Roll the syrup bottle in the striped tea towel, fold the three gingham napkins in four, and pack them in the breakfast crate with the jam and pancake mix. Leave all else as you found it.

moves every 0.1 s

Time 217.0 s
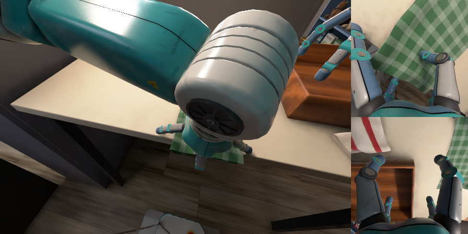C549 R578530310501600499448501586120t500434623i567500623m500567623r433500623e625484255 L519565289508594533524466591056t500534624i596500608m500465623r408500612e450505304 E514549

L501498503t500494500m500506500
L500497502t500494500m500506500
L500497502t500494500m500506500
L501497502t500494500m500506500
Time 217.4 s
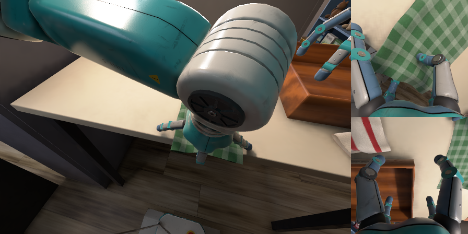C549 R578530310501600499448501586120t500434623i567500623m500567623r433500623e625484255 L520564290508594533524466591041t500527624i596500608m500472624r408500612e450504304 E514549

Lt500494500m500506500
L500498498t500494499m500507499
L499498497t500494500m500508499
L499498497t500494500m500508499
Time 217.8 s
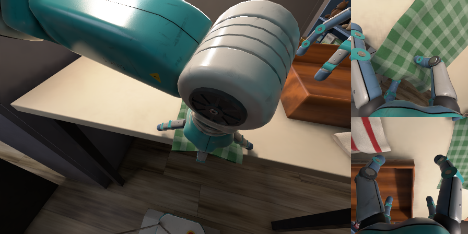C549 R578530310501600499448501586120t500434623i567500623m500567623r433500623e625484255 L520564290508594533524466591031t500520623i596500608m500475624r408500612e450504304 E514549

L499497497t500495500m500508499
L499497497t500495500m500508499
L499498497t500495500m500508499
L499498497t500495500m500508499
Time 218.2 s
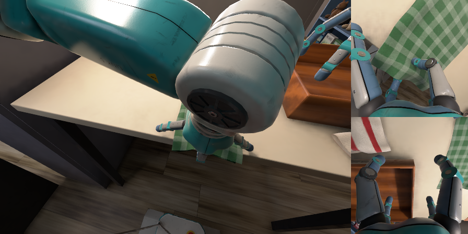C549 R578530310501600499448501586120t500434623i567500623m500567623r433500623e625484255 L519563289508594533524466591020t500513623i596500608m500480624r408500612e450504304 E514549

Lt500495500m500508499
L500497497t500494500m500508499
L499497497t500495500m500509499
L499498497t500494499m500509498
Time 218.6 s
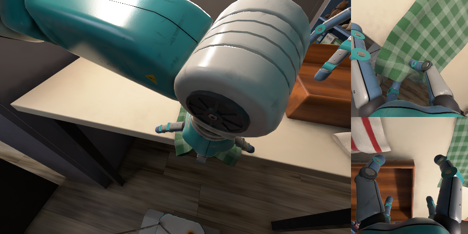C549 R578530310501600499448501586120t500434623i567500623m500567623r433500623e625484255 L519563288508594533524466591010t500507624i596500608m500484625r408500612e450504304 E514549

L499498498t500494499m500510498
L499498497t500494500m500510498
Lt500495500m500510498
L500498498t500497498m500508496
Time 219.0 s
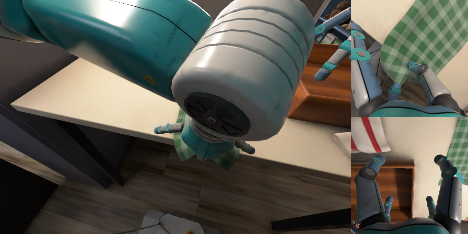C549 R578530310501600499448501586120t500434623i567500623m500567623r433500623e625484255 L519563287508594533523466591001t500503625i596500608m500489626r408500612e450505304 E514549

Lt500490494i497500502m500518491r498500498
Li496500503m500517491r499500500
Lt500489494i496500503m500517491r501500501
Lt500488494i497500503m500518490r501500501
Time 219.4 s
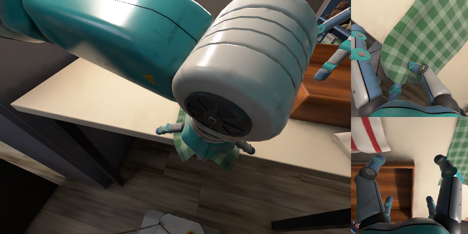C549 R578530310501600499448501586120t500434623i567500623m500567623r433500623e625484255 L519562287508594533523466591000t500503624i593500611m500490625r408500612e450504304 E514549

Lt500487493i497500503m500520489r503500502
Lt500486492i496500503m500521488
Lt500486491i495500504m500523486r503500502
Lt500485490i494500504m500524485r505500503
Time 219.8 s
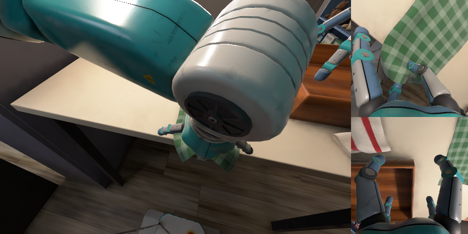C549 R578530310501600499448501586120t500434623i567500623m500567623r433500623e625484255 L519562287508594533523466591000t500503624i589500614m500490626r411500615e450504304 E514549

Lt500484490i494500504m500525484r506500504
Lt500483489i494500504m500526483
Li494500503r506500503
Li494500503r505500503
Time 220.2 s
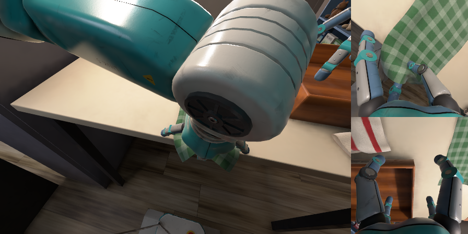C549 R578530310501600499448501586120t500434623i567500623m500567623r433500623e625484255 L519562287508594533523466591000t500503624i583500619m500490625r417500618e450504304 E514549

Lr505500502
Li495500502r505500502
hold
Lr503500501
L499496499
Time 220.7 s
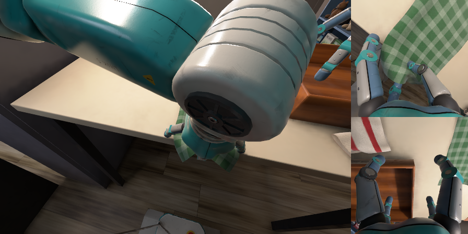C549 R578530310501600499448501586120t500434623i567500623m500567623r433500623e625484255 L519562287508594533523466591000t500503624i576500621m500490625r424500621e450504304 E514549

L500493500
L500489501499500500500
L500486501
L501483502499500500500
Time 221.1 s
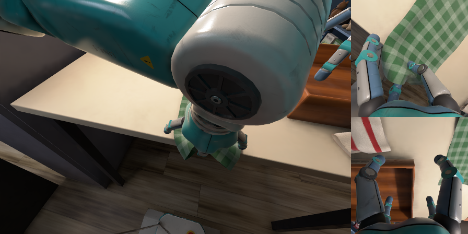C549 R578530310501600499448501586120t500434623i567500623m500567623r433500623e625484255 L519559287508594532524467591000t500503624i576500621m500490625r425500621e450503305 E514549

L501479503498500500500
L501476504497500501500
L501474505496500501500
L502472507496500501500
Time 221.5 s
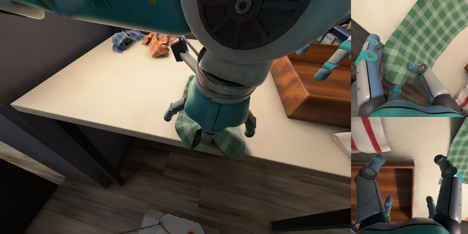C549 R578530310501600499448501586120t500434623i567500623m500567623r433500623e625484255 L519549289507596528524471593000t500503624i576500621m500490625r425500621e450498307 E514549

L502472508496500501500
L502475508495500501500
L502479510495500501500
L503483514494500502500
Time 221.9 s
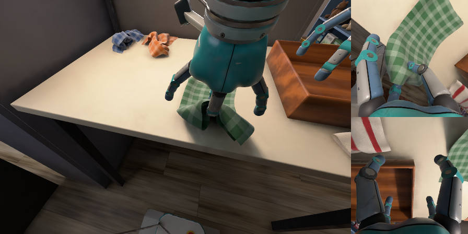C549 R578530310501600499448501586120t500434623i567500623m500567623r433500623e625484255 L520539293506598521524478594000t500503624i576500621m500490625r425500621e450493310 E514549

L504487518494500502500
L505490521494500501500
L506492524493500501500
L506495524493500501500
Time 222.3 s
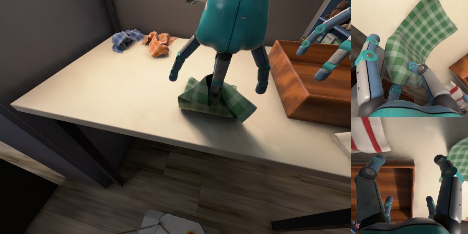C549 R578530310501600499448501586120t500434623i567500623m500567623r433500623e625484255 L522535302503599512525488596000t500503624i576500621m500490625r425500621e450489311 E514549

L506499523494500501500
L505505522494500501500
L505510521494500502500
L505514519494500502500
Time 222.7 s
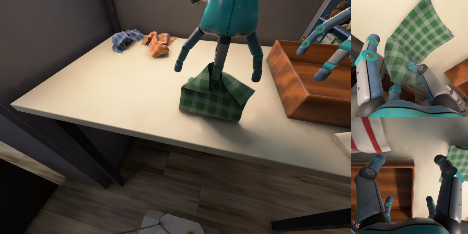C549 R578530310501600499448501586120t500434623i567500623m500567623r433500623e625484255 L525538312500600502525498597000t500502624i576500621m500490626r425500621e451488311 E514549

L505516518494500501500
L504516516495500501500
L503514514496500501500
L502512511497500501500
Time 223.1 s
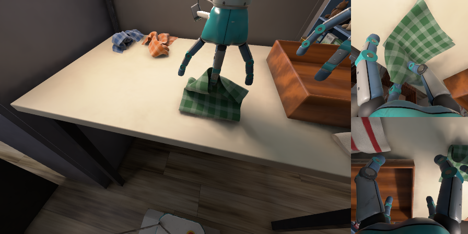C549 R578530310501600499448501586120t500434623i567500623m500567623r433500623e625484255 L527545319498600494525507597000t500502624i576500621m500490626r425500621e456490310 E514549

L502510508497500500500
L501507505498500500500
L501504503499500500500
L501502501
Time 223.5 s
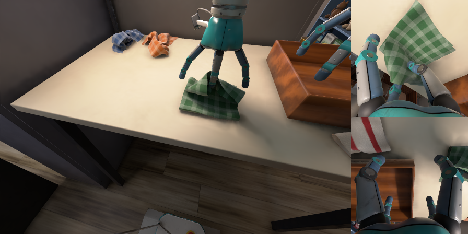C549 R578530310501600499448501586120t500434623i567500623m500567623r433500623e625484255 L527549322498599490525510596000t500502624i576500621m500490626r425500621e458491309 E514549

hold
hold
hold
L500500502499500500500
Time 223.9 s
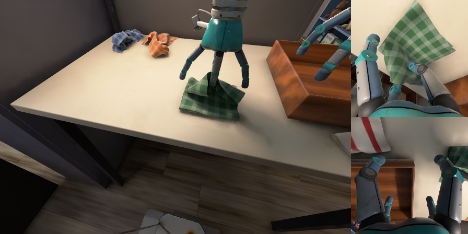C549 R578530310501600499448501586120t500434623i567500623m500567623r433500623e625484255 L527549322497599490525510596000t500502624i576500621m500490626r425500621e458491308 E514549

L500502504
L501505507499500500500
L501507508499500501500
L501508509498500501500
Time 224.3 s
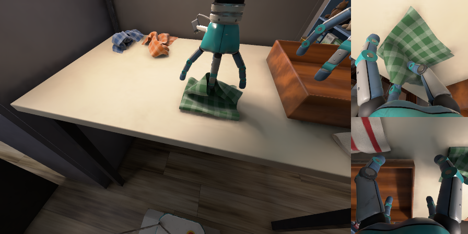C549 R578530310501600499448501586120t500434623i567500623m500567623r433500623e625484255 L528552326496599488525513596000t500502624i576500621m500490626r425500621e461491307 E514549

L501509509
L501509509
L501509509
L502509509
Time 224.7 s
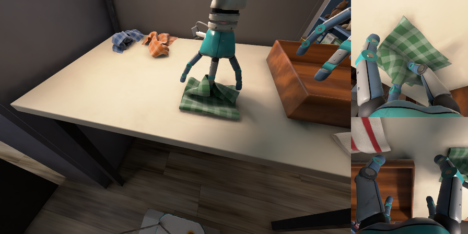C549 R578530310501600499448501586120t500434623i567500623m500567623r433500623e625484255 L528557330496599487525514596000t500502624i576500621m500490626r425500621e465491305 E514549

L501509508
L501508506
L500505503500499500500
L500502501
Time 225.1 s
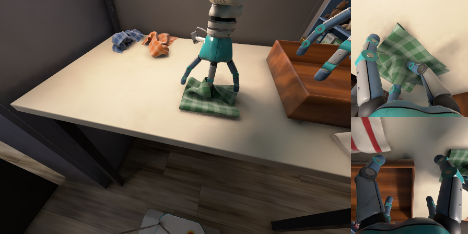C549 R578530310501600499448501586120t500434623i567500623m500567623r433500623e625484255 L529560332496599487524514596000t500502624i576500621m500490626r425500621e469491303 E514549

hold
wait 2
L500498500t500487491i502500500m500523485r498500500
L500498501t500499496i508500496m500511492r492500496
L501498502501500499500t500512499i515500492m500496497r485500491
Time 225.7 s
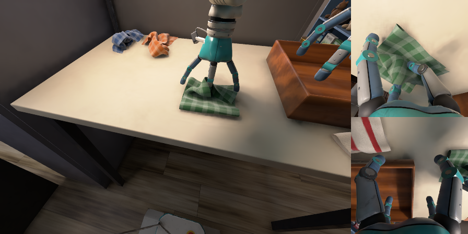C549 R578530310501600499448501586120t500434623i567500623m500567623r433500623e625484255 L529560333496599487524514596000t500503624i578500621m500490625r422500621e470491303 E514549

L501499502t500517499i515500490m500490498r485500490
L500499502501500500500t500517500m500487499
L500498503501500500500t500510501i506500495m500490501r493500495
L501498503t500503501i507500494m500496501r496500497
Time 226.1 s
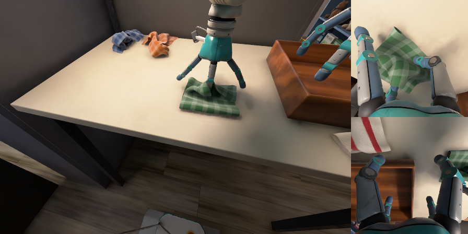C549 R578530310501600499448501586120t500434623i567500623m500567623r433500623e625484255 L529560334497599488524512596026t500520623i590500614m500481622r408500612e470491303 E514549

L501499502501500500500r497500498
L501499501t500499500i505500496r497500498
L500498501501500500500
L500498501501500499500
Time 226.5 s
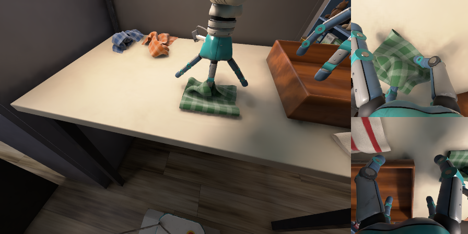C549 R578530310501600499448501586120t500434623i567500623m500567623r433500623e625484255 L530560335497599489524511596027t500520623i596500608m500480623r404500609e472490302 E514549

hold
hold
hold
R496498496
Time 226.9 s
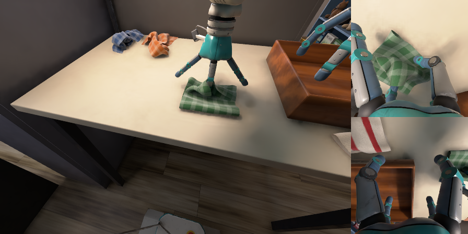C549 R578530310501600499448501586120t500434623i567500623m500567623r433500623e625484255 L530560336498599490524511596026t500520623i597500608m500480623r404500609e471490303 E514549

R491499493
R485500490
R480501487
R475503485
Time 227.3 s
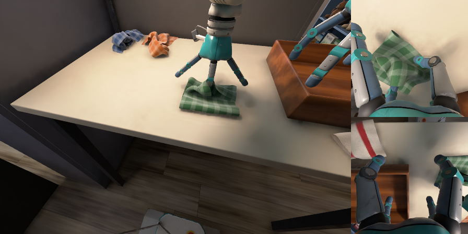C549 R571531306501600500448501586120t500434623i567500623m500567623r433500623e624486256 L530560336498599490524511596026t500520623i597500608m500480623r404500609e471490303 E514549

R471505484
R470506485
R469507487
R469507490
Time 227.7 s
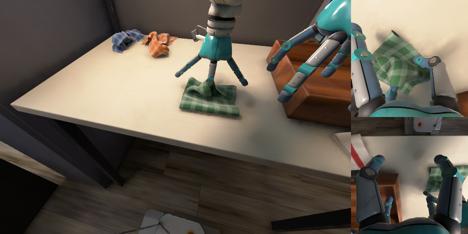C549 R558534300501600499448501586120t500434623i567500623m500567623r433500623e619490259 L530560336498599490524511596026t500520623i597500608m500480623r404500609e471490303 E514549

R469508493
R468510495
R467512497
R466514498
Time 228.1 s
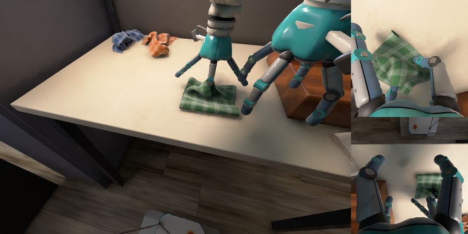C549 R545539298501600499448501586120t500434623i567500623m500567623r433500623e610494265 L530560336498599490524511596026t500520623i597500608m500480623r404500609e471490303 E514549

R466516499
R469518500
R472519501
R476521502
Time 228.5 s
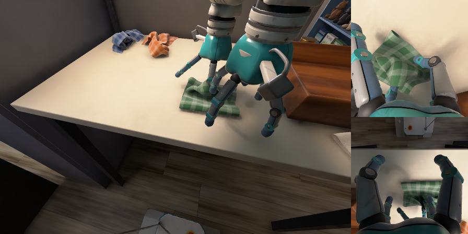C549 R532548299501600499448501586120t500434623i567500623m500567623r433500623e598499268 L530560336498599490524511596026t500520623i597500608m500480623r404500609e471490303 E514549

R481522503
R486521505
R491519505
R495515504
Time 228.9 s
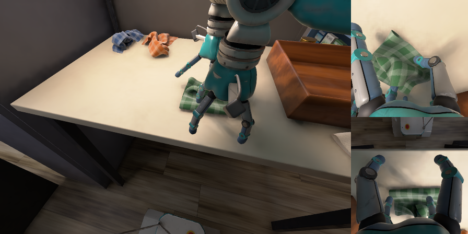C549 R526557301501600499448501586120t500434623i567500623m500567623r433500623e592503269 L530560336498599490524511596026t500520623i597500608m500480623r404500609e471490303 E514549

R497511503
R498505502
hold
hold
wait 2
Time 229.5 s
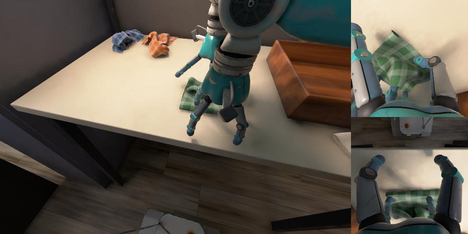C549 R526559302500600499448501586120t500434623i567500623m500567623r433500623e590504269 L530560336498599490524511596026t500520623i597500608m500480623r404500609e471490303 E514549

hold
R500500499
R500502499
R500504499
R500504499
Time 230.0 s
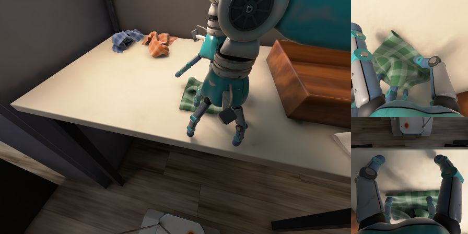C549 R526561302500600500448500586121t500434623i567500623m500567623r433500623e590505268 L530560336498599490524511596026t500520623i597500608m500480623r404500609e471490303 E514549

R500505499
R500506498m500499500
R500505498r501500500
R500498499m500498500
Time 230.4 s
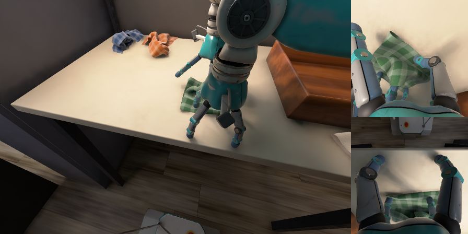C549 R526562302500600500448500586121t500434623i567500623m500568623r432500623e590506268 L530560336498599490524511596026t500520623i597500608m500480623r404500609e471490303 E514549

hold
hold
hold
hold
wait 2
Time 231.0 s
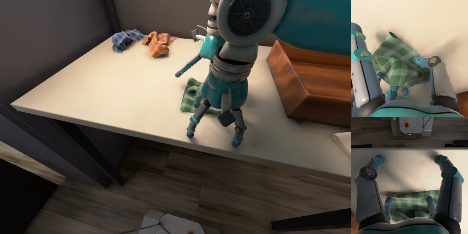C549 R526562302500600500448501586120t500434623i567500623m500567623r433500623e590505268 L530560336498599490524511596026t500520623i597500608m500480623r404500609e471490303 E514549

R499500498m500499501r501500501
hold
hold
R500500499r502500501
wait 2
Rr502500500 L500499500
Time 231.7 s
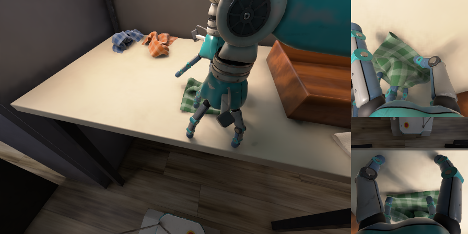C549 R526562302500600500448500586120t500434623i567500623m500567623r432500623e590505268 L530560336498599490524511596026t500520623i597500608m500480623r404500609e471490303 E514549

Rr503500500 L500499502501500500500
L501498504503500499500
L501498506503500499500
L501498507504500499500
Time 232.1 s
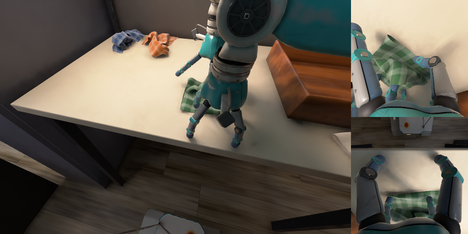C549 R526562302500600500448500586120t500434623i567500623m500567623r434500623e590505268 L530560338499600492525508597026t500520623i597500608m500480623r404500609e471490303 E514549

Rm500498500 L503498508504500499500
Rr501500501 L502498509505500499500
L502498509505500499500
Rr500500501 L502498509505500499500
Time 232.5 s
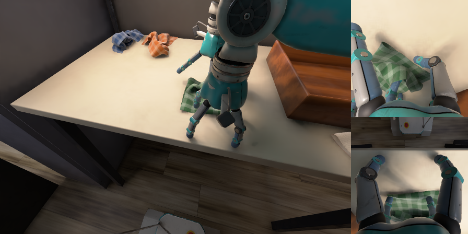C549 R526562302500600500448500586120t500434623i567500623m500567623r434500623e590505268 L531560342500600499525501597026t500520623i597500608m500480623r404500609e472489302 E514549

L503497509505500499500
L502496509505500499500
L502495508504500499500
Rm500499501r501500500 L502494507504500499500
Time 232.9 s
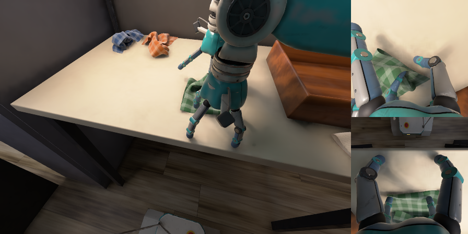C549 R526562302501600500448500586120t500434623i567500623m500567623r433500624e590505268 L532559346501600506525494597026t500520623i597500608m500480623r404500609e473488302 E514549

L502493505504500499500
L501492505503500499500
L500491505503500499500
L501490504503500499500
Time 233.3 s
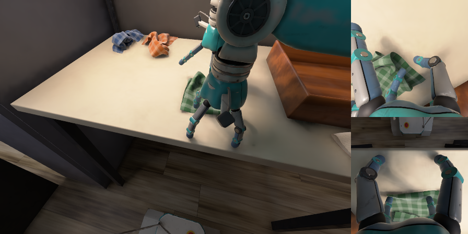C549 R526562302500600500448500586120t500434623i567500623m500567623r434500623e590505268 L533556349503599511525489596026t500520623i597500608m500480623r404500609e472487303 E514549

L501491502
L500493501502500500500
Rr500500499 L500495501
hold
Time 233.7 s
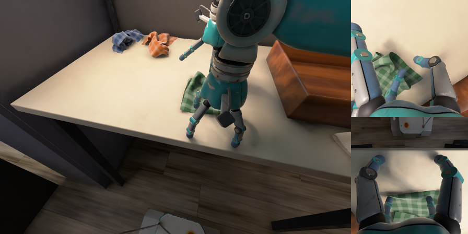C549 R526562302500600500448500586120t500434623i567500623m500567623r434500623e590505268 L533554350503599513525486596026t500520623i597500608m500480623r404500609e471486305 E514549

L500497499
hold
Rm500498500r500500501
Rt500504500i496500500m500495500r506500501
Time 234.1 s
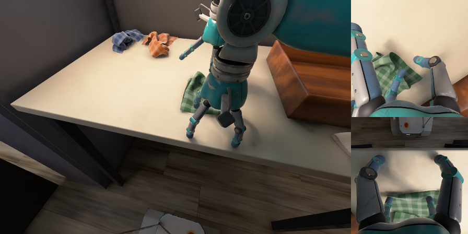C549 R526562302500600500448500586120t500434623i567500623m500567623r433500622e590505268 L533553350503599513525486596026t500520623i597500608m500480623r404500609e471486305 E514549

R500498499t500512500i488500500m500488500r514500501 L497495499
R500497499i488500500m500488500r513500500 L493490499
R500494499t500509500i488500500m500488500r512500500 L488483499
R500491499t500505500i488500500m500488500r512500500 L483479498
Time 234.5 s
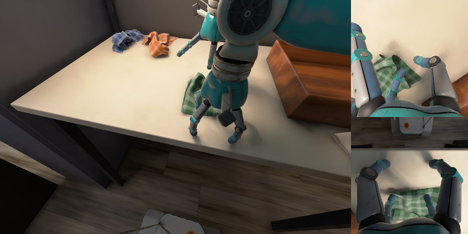C549 R526561302500600500448501586097t500445623i555500623m500555623r446500623e590505268 L530550350503599513525486596026t500520623i597500608m500480623r404500609e466485307 E514549

R500489500t500504500i488500500m500488500r512500500 L478479496
R500489500t500504500i488500500m500488500r512500500 L473482495
R500490500t500506500i488500500m500488500r512500500 L471485495
R500492500500501500500t500508500i488500500m500488500r512500500 L470487494501500500500
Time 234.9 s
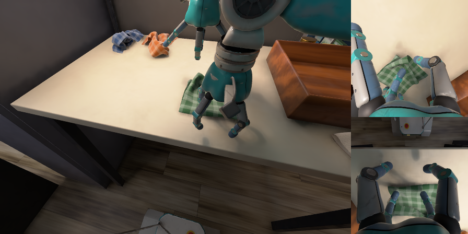C549 R526557302500600499448501586079t500450623i542500623m500542623r459500623e590504269 L520543348504599514525486596026t500520623i597500608m500480623r404500609e451483313 E514549

R500494500t500509500i488500500m500488500r512500500 L469488493
R500495500t500509500i488500500m500488500r512500500 L468489492
R500496502t500512500i488500500m500488500r512500500 L467490491500500500500
R500496503t500512500i488500500m500488500r511500500 L466491490
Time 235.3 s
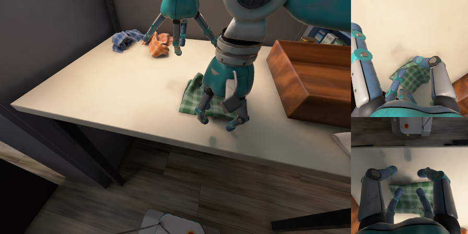C549 R526556303500600499449501586054t500461623i528500623m500529623r472500623e590503270 L506538345504599515524485596026t500520623i597500608m500480623r404500609e434481315 E514549

R501497505t500512500i494500500m500495500r505500500 L464491490501500500500
R501497507t500513500i495500500m500494500r505500500 L463492489
R502497508t500504499i497500499m500497499r503500499 L463494487
R502497509t500505498i489500496m500489496r511500496 L463495487500500500500
